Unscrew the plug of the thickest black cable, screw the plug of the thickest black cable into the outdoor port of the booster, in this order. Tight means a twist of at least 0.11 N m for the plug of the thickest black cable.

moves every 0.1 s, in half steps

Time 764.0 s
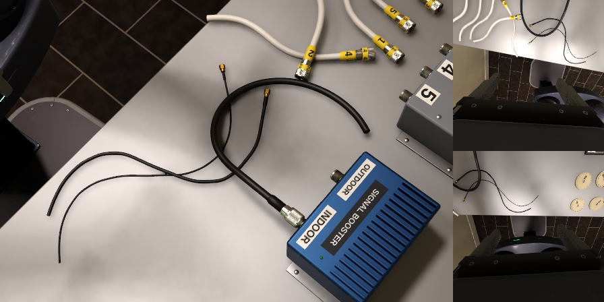C567 R424623306500600500441500419110e346556301 L471615370500600500441500419110e412559421

R497498499 L497498499
L498502496
R494500496 L502506490499500498494
R491500491 L507512478
R486500485 L512522462498502496493
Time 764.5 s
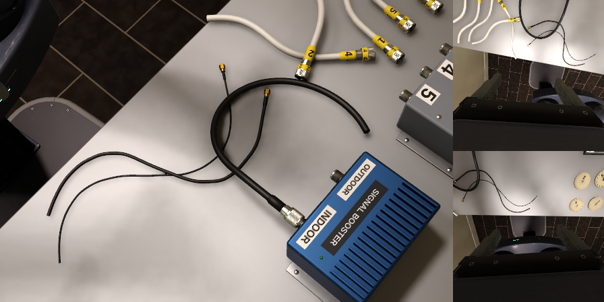C567 R423623305500600500441500419110e345556301 L473617367501600500441500419098e413559419

R482498478 L520532447496502496500
R477498473 L525542434495504494491
R476498470 L529550425495504494500
R472500467 L531554419495504494492
R474500466 L533556418494502492500
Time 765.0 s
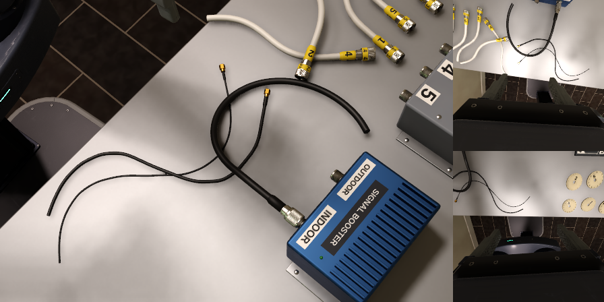C567 R417623297500600500442500419110e340556298 L481630347505600495439500421080e424560409

R474498466 L533556418494502492492
R472498467 L532558421494504492500
R472498467 L533560420494504492492
R472498467 L533560423494502492500
R474500466 L533562423494504492492
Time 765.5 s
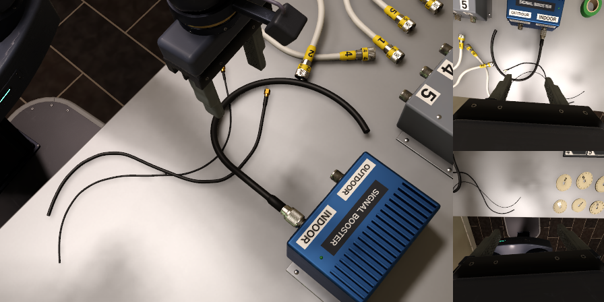C567 R410623287500600500442500419110e333557296 L490647326511599490437500423058e437566393

R475500468 L533564427494504492500
R475498468 L534568429494504492492
R475498468 L530570435494502492500
R476498470 L528570441494502492496
R478500475 L524562454495502494500
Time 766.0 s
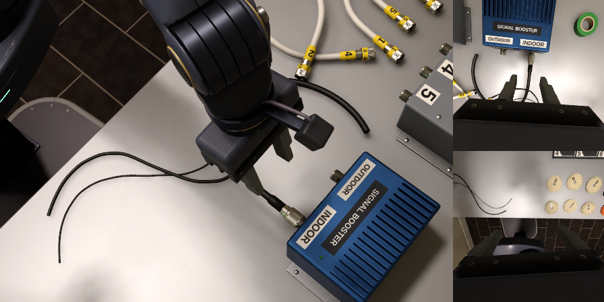C567 R404623278500600500442500419110e328557294 L498666308517597485434500425044e447576377

R481500480 L519556468496502496500
R487498487 L513540482496502496500
R491498491 L507526492
L504514498
R497498499
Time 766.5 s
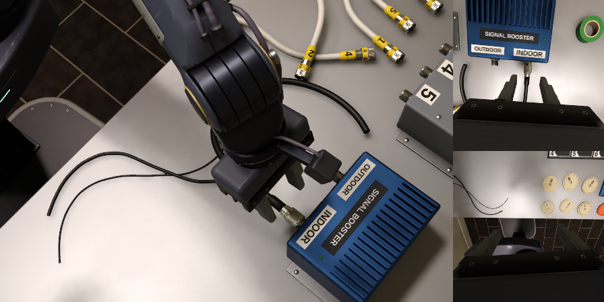C567 R402623275500600500441500419110e326558294 L501674304519597483434500425044e450582372

hold
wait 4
R497498504 L496496502
hold
hold
hold
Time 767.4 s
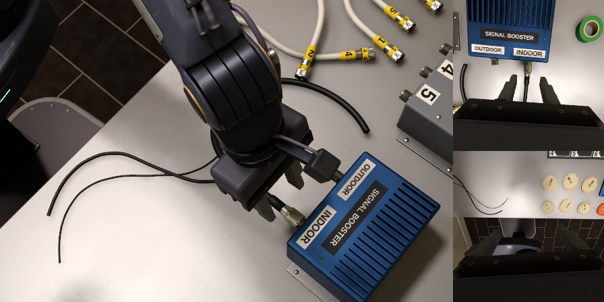C567 R402623276500600500442500419110e326558294 L501674304519597483434500425044e450582372

L498502501504500496500
L496506497511500490500
L496514493520500481500
L497520490529500474500
L497522490536500468500
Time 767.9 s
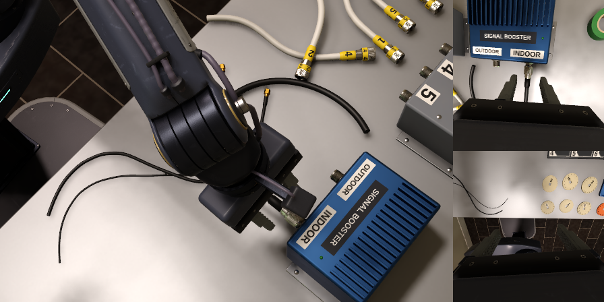C567 R402623276500600500441500419110e326558294 L501678302534594500435523428044e445583362

L502524495538500465500
L505524497538500465500
L507522501538500465500
L511520504538500465500
L512518505540500464500
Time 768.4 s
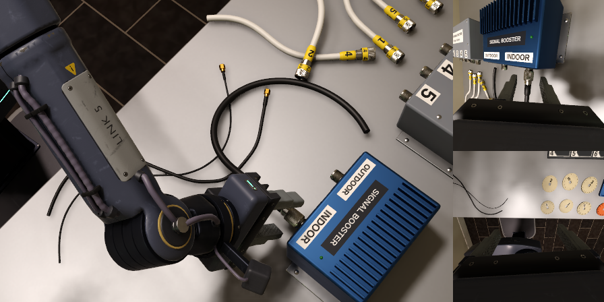C567 R402623275500600500441500419110e326558294 L503684302562573531450566444044e433593339

L513514507536500466500
L512510510532500470500
L509504509523500479500
L505502506515500486460
L502500504505500493460
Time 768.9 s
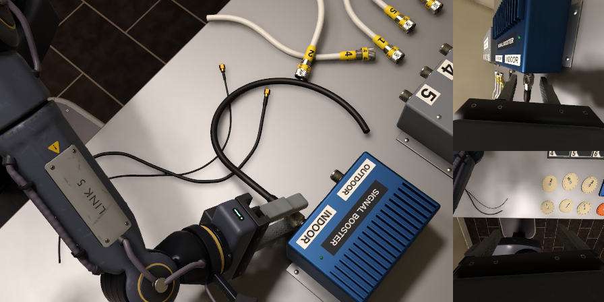C567 R402623275500600500441500419110e326558294 L506686303574550545466586462044e426607327

L502500504501500497460
hold
L499500503500500500460
hold
hold
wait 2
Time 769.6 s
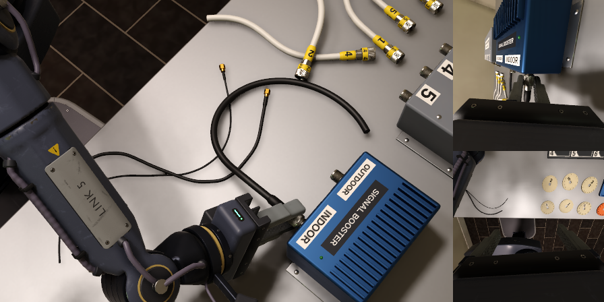C567 R402623275500600500441500419110e326558294 L506686303575549545466586462019e426608326

L499500503496500504500
L498500501488500513500
L498502501477500521500e532460536
L496504502467500528500
L496504502462500535500
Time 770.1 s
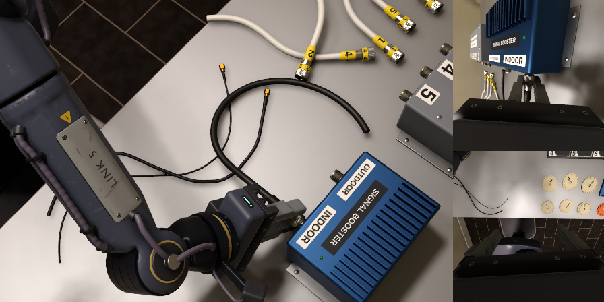C567 R402623275500600500441500419110e326558294 L506687303567565536455574449019e431600333

L496504502460500536500
L496504500460500536500
L494504501460500536500
L494504501460500536500
L494502501459500539500
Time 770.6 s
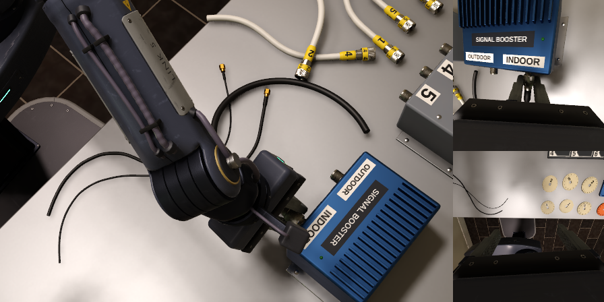C567 R402623275500600500441500419110e326558294 L505687302540592505436531429019e446589354

L494502501460500536500
L494502501462500535500
L494502501463500537500
L492502502461500538500
L492500502462500535500
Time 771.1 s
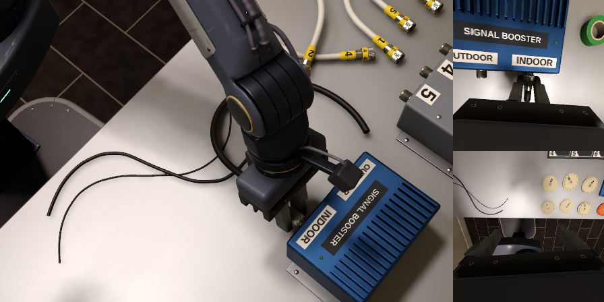C567 R402623276500600500441500419110e325558294 L504687301506594468434480428019e461593377

L492500502463500537500
L492500502463500537500
L492500502463500537500
L492498502464500534500
L492498502467500532500
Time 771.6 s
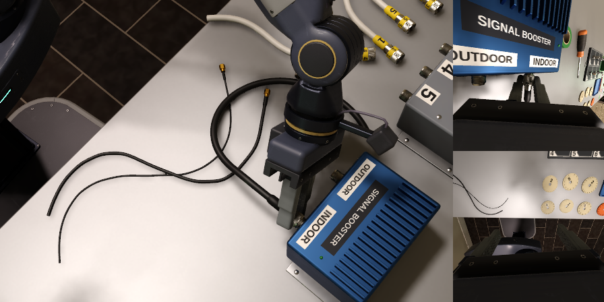C567 R402623276500600500441500419110e325558294 L503687300478574436448436443019e473610395

L493498504475500526500
L493498504486500516500
L493500504495500507500
hold
hold
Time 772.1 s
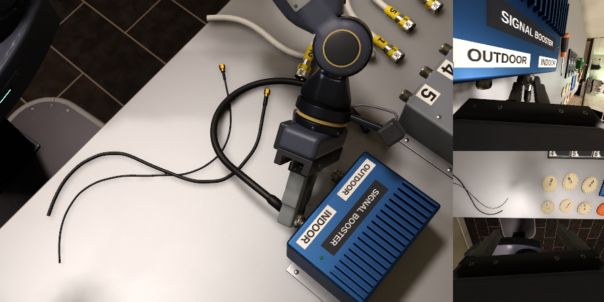C567 R402623276500600500442500419110e325558294 L503687300470561426458423453019e475619400

L494500505501502502511
hold
hold
hold
hold
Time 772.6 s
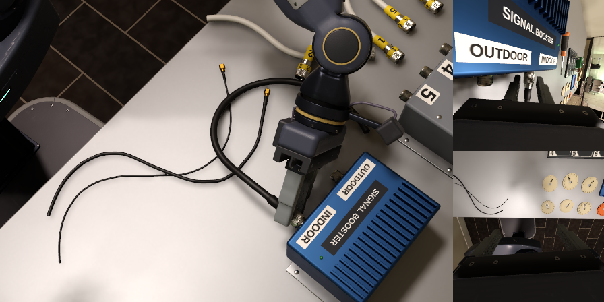C567 R402623276500600500442500419110e326558294 L503686301470561427458422453030e475619400

L499500498504500496500
L498500501511500490500
L498500501521500480500
L499504503535500471500
L501502502545500461500e466420437
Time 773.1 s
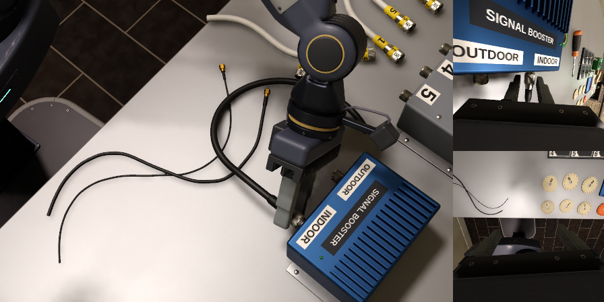C567 R402623276500600500441500419110e326558294 L503687301479575438448437442030e472609394

L502500504549500455500
L502500504551500454500
L502498504554500452500
L503500505554500452500
L504498504553500450500
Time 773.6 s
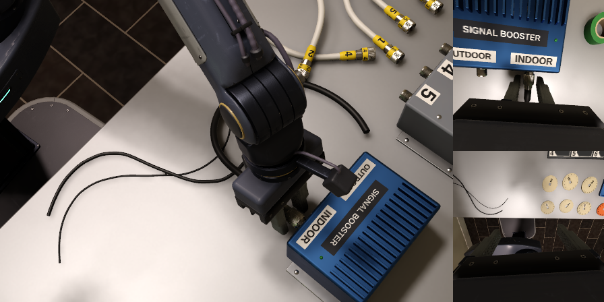C567 R402623276500600500441500419110e326558294 L504688302517597480433496426030e457590369

L503498505554500452500
L503496505554498452500
L503496505553498450500
L503496505554500452500
L503496505552500453500
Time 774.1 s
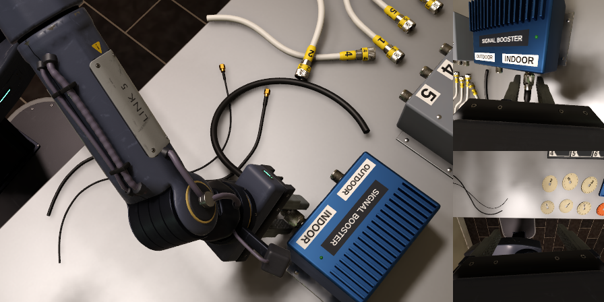C567 R402623275500600500441500419110e326558294 L505687303557578525446559440030e436594340

L502496504548500458500
L499496503536500466500
L499498503524500477470
L500498504514500488500
hold
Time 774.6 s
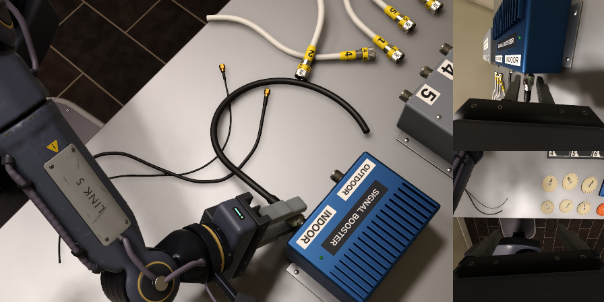C567 R402623275500600500441500419110e326558294 L506686303575550544465586461030e426608327

L499500503
hold
hold
hold
L499500503496500502500
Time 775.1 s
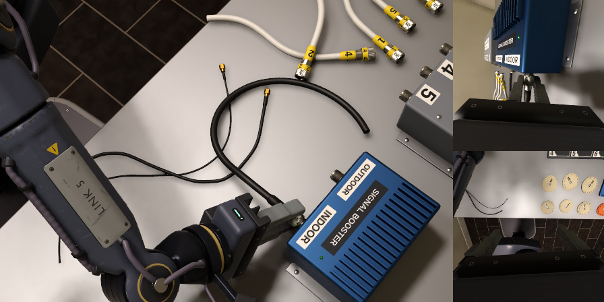C567 R402623275500600500441500419110e326558294 L506686303575550544466586462019e426608326

L499500503492500506500
L498502501481500516500e525468528
L496502502471500526500
L496504502464500532500
L496504502462498535500
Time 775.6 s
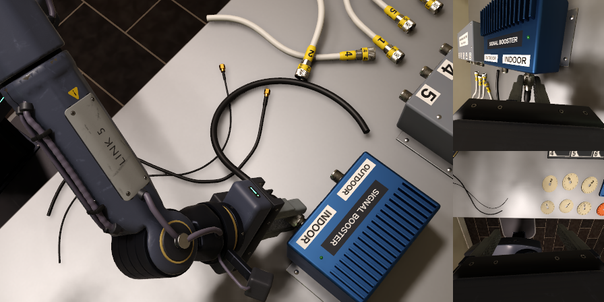C567 R402623275500600500441500419110e326558294 L505687303562573530450566444019e432598335

L496504502460500536500
L496504500460500536500
L494504501460500536500
L494502501460500536500
L494502501462498535500
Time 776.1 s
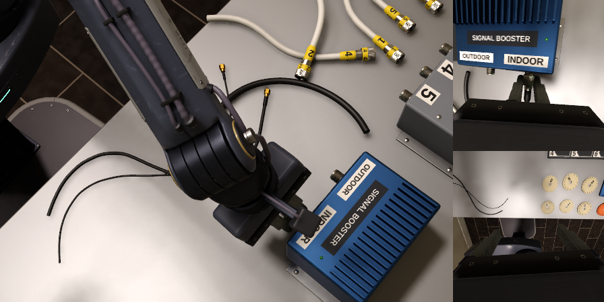C567 R402623275500600500441500419110e326558294 L505687302532595496434519427019e447589356

L494502501463498537500
L494502501463500537500
L494502501460500536500
L492500502462500535500
L492500502463500537500
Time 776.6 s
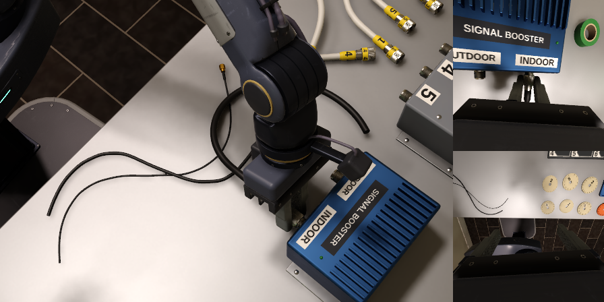C567 R402623276500600500441500419110e325558294 L504687301500592460436469430019e463594379

L492500502463500537500
L491500500461500538500
L492498502464500534500
L492498502464500534500
L492498502472500528500
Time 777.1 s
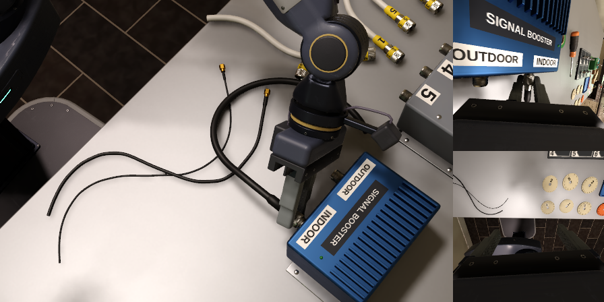C567 R402623276500600500441500419110e325558294 L503687300474567431453429448019e474612396

L493498504480500519500
L493500504490500512500
hold
L494500505501502502500
hold
L494500505503502501511
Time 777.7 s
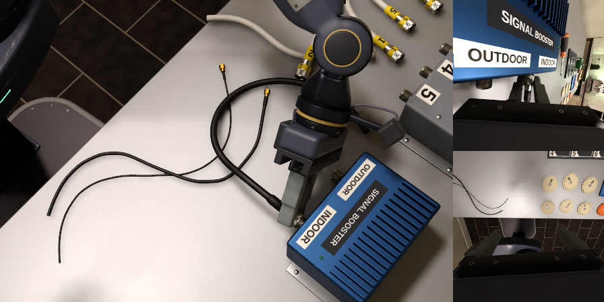C567 R402623276500600500442500419110e325558294 L503687300470561426458422453019e475619399

hold
hold
L497500504
L498502501500500500500
L497502499503500496500
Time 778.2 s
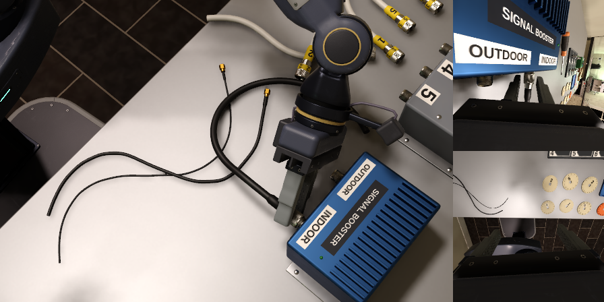C567 R402623276500600500441500419110e326558294 L503687301470561427458423453030e475618400

L498500501509500491500
L498500501522500482500e488460477
L499502503535500471500
L501502502544500459500
L502500504549500455500
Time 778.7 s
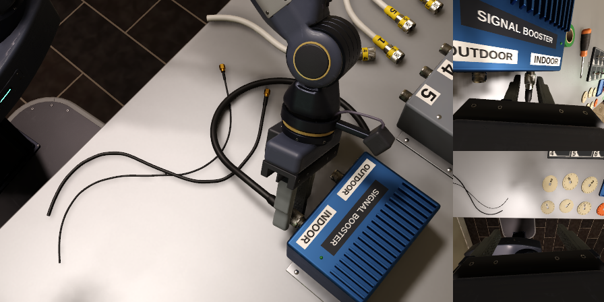C567 R402623276500600500441500419110e326558294 L503688301485582444444447437030e470605391

L502498504552500453500
L503500505554500452500
L503500505554500452500
L504498504554498452500
L503498505556498451500
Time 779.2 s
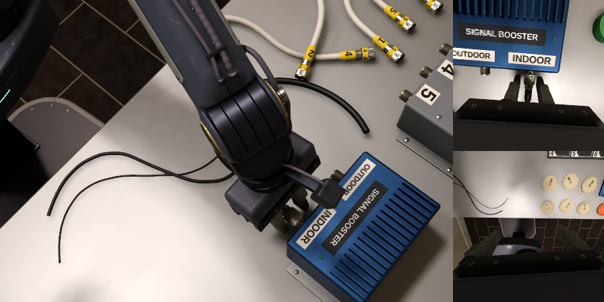C567 R402623276500600500441500419110e326558294 L504688302525596489434509426030e452589363

L503496505554500452500
L503496505554500452500e428532393
L503496505555500450500
L502496504552500451500
L501496502548500458500
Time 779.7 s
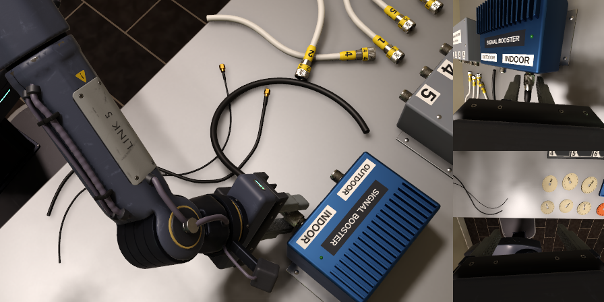C567 R402623275500600500441500419110e326558294 L505687303564570532451568446030e432597336

L500496504539500467500
L500498504524500477470
L499498503513500487500
hold
L499500503
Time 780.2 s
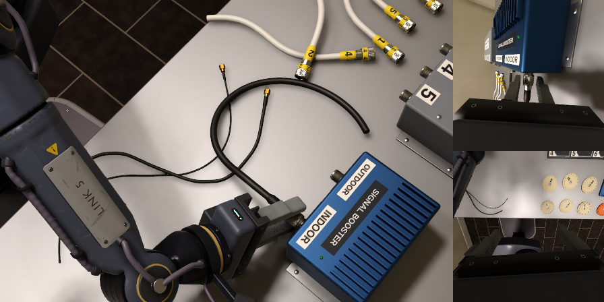C567 R402623275500600500441500419110e326558294 L506686303575549544466586462030e426608326

hold
hold
hold
hold
hold
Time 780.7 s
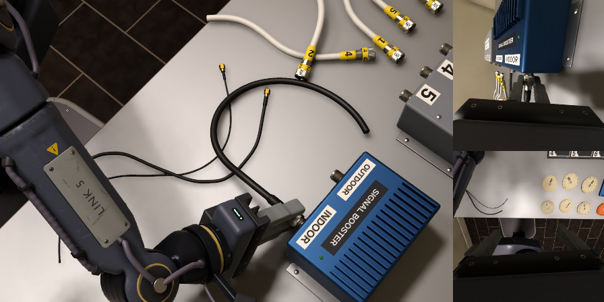C567 R402623275500600500441500419110e326558294 L506686303575549544466586462019e426608326

L499500503497500504500
L499500503490500507500
L498502501481500516500
L496502502472500525500
L496504502464500532500
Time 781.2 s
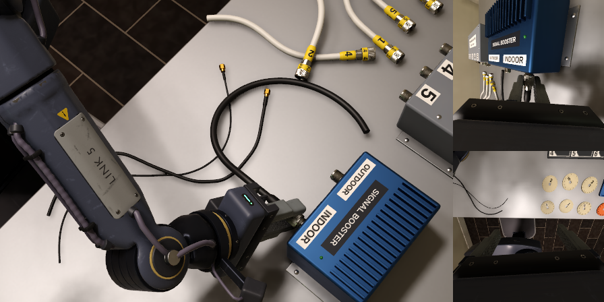C567 R402623275500600500441500419110e326558294 L505687303566566534454572449019e429601332

L496504502462498535500
L496504502462498535500
L496504500460500536500
L494504501460500536500
L494504501460500536500
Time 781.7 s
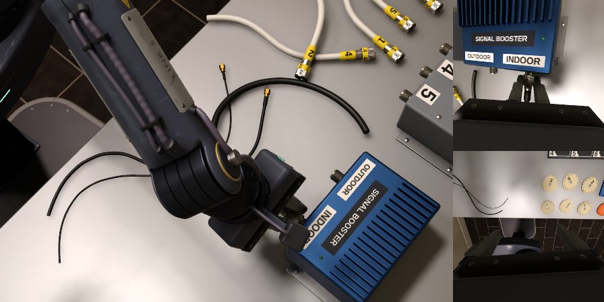C567 R402623275500600500441500419110e326558294 L505687302539592504436530429019e443589351

L494502501460500536500
L494502501461500538500
L494502501461500538500
L492502502460498536500
L492502502462498535500
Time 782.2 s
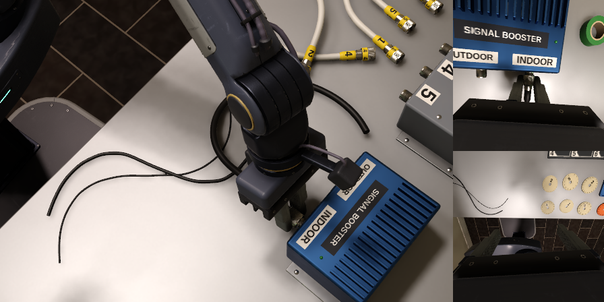C567 R402623276500600500441500419110e325558294 L504687301507594467435479427019e460592375

L492500502463500537500
L492500502461500538500
L492500502463500537500
L492498502464500536500
L492498502465500533500
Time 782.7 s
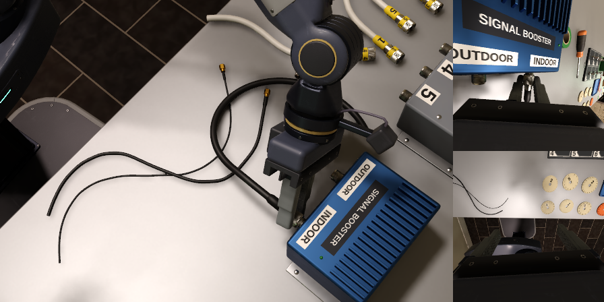C567 R402623276500600500441500419110e325558294 L503687300478573435449435444019e472608394

L492498502472500528500e524572539
L493498504480502519500e515554526
L493500504489502510500
hold
hold
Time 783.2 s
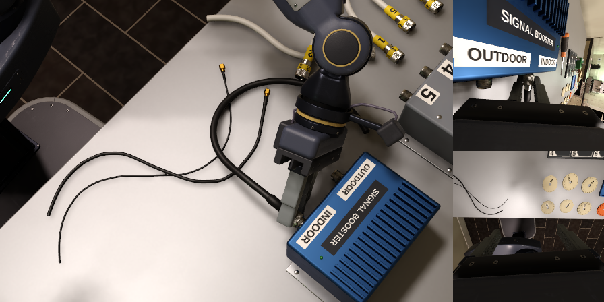C567 R402623276500600500442500419110e325558294 L503687300470561426458422453019e476619400

L494500505501502502511
hold
hold
hold
L498500501502500499500
L499502498508500494500
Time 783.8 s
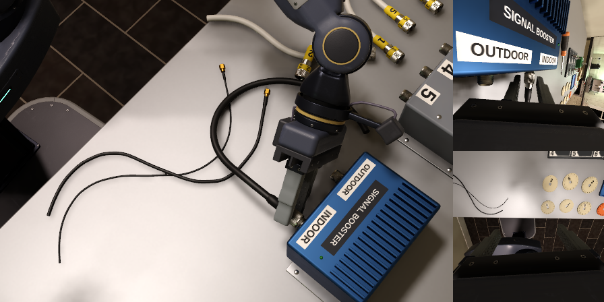C567 R402623276500600500442500419110e326558294 L503687301470561427458423453030e475619400

L497500499515500486500
L498500501528500475500
L499502503541500466500
L501502502548500458500
L502502504552500453500
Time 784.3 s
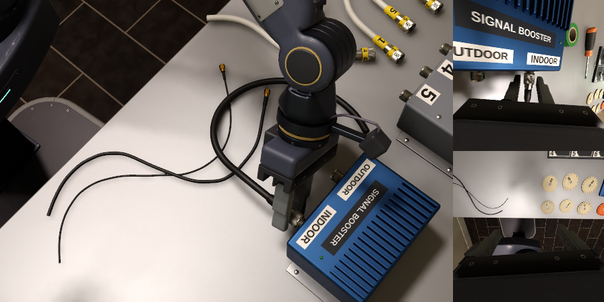C567 R402623276500600500441500419110e326558294 L503688301488585448441452435030e469602388

L503500505554500452500
L503498505552500453500
L504498504552500453500
L503498505556500451500
L503498505555498450500
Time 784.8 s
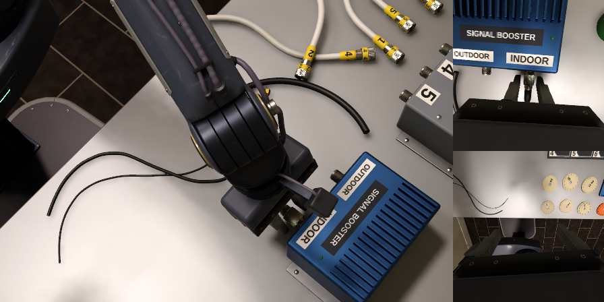C567 R402623276500600500441500419110e326558294 L504688302529595495434516427030e450589360

L503496505553498450500
L503496505556500451500
L503496505554500452500
L503496505549500455500e445568418
L502496504543500460500
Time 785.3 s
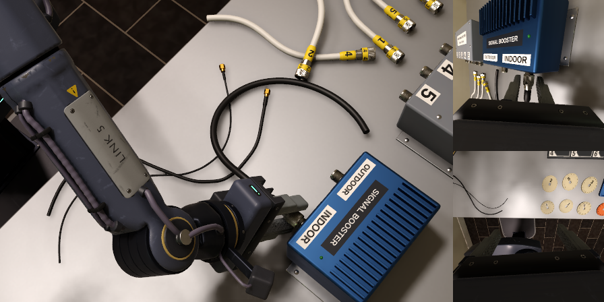C567 R402623275500600500441500419110e326558294 L505687303566567535454572449030e431599333

L502496504532500470500
L499496503519500484470
L497498504510500493500
hold
L499500503
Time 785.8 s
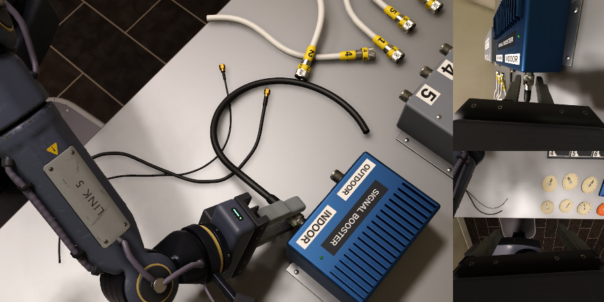C567 R402623275500600500441500419110e326558294 L505686303575549545466586462021e426608327

hold
hold
L501500502498500501500
L499500503494500505500
L499502503486500512500
L498502501477500521500
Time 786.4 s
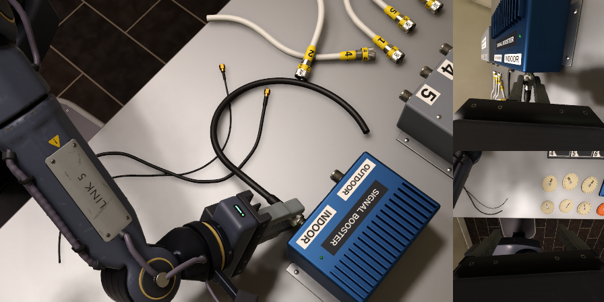C567 R402623275500600500441500419110e326558294 L505686303573554542462583458019e427605328

L498504501467500528500
L498504501463500532500
L496504502462500535500
L496504500460498536500
L496504500460498536500
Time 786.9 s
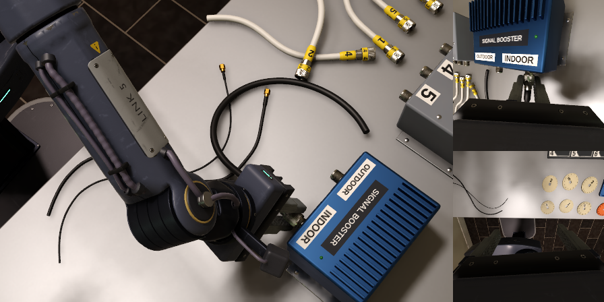C567 R402623275500600500441500419110e326558294 L505687303551584518442549435019e439592345

L496504500460500536500
L496504500458500537500
L494502501460500536500
L494502501460500536500
L494502501462498535500
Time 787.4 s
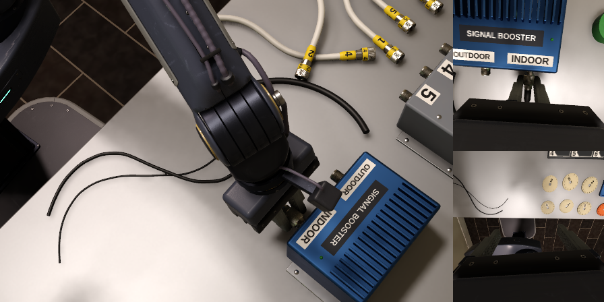C567 R402623275500600500441500419110e326558294 L504687302519596482433499426019e455589368

L494502501463498537500
L493500499463500537500
L493500499461500538500
L493500499462500535500
L494500501462500535500
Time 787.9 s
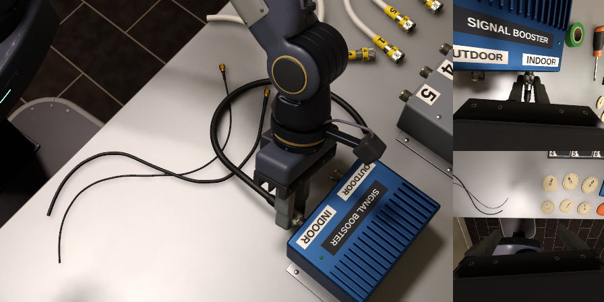C567 R402623276500600500441500419110e325558294 L503687301491586450440455434019e469602389

L494498501462500535500
L494498501469500531500
L494498501478500522500
L495498503485500514500
hold
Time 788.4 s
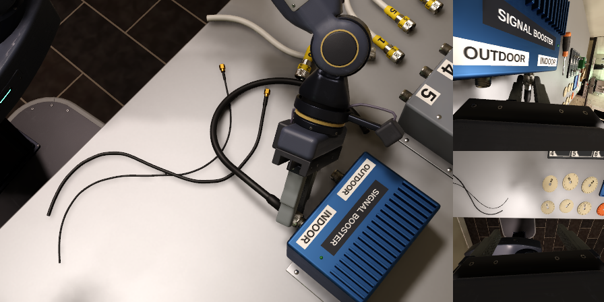C567 R402623276500600500441500419110e325558294 L503687300470562427457423453019e475618399

hold
L495500503501500502511
hold
hold
L496500504
hold
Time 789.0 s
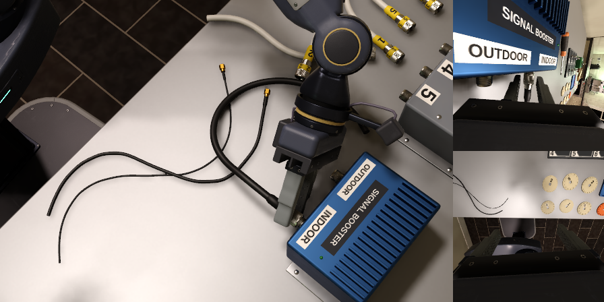C567 R402623276500600500442500419110e325558294 L503686301470561427458422453030e475618399

hold
L497500499502500499500
L497500499506500495500
L498500501512500489500
L498502501523500479500
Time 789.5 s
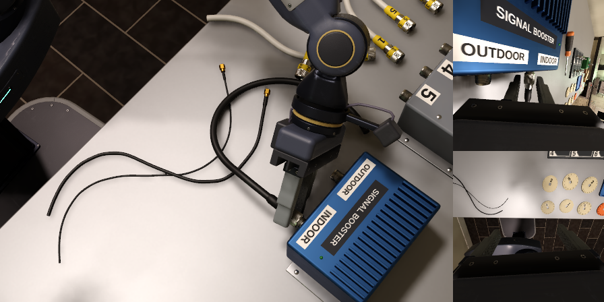C567 R402623276500600500441500419110e326558294 L503687301473567431454428448030e475615398

L499502503536500468500
L499502503546502459500
L502500504551500454500e450418415
L504500503552500453500
L503498505554500452500
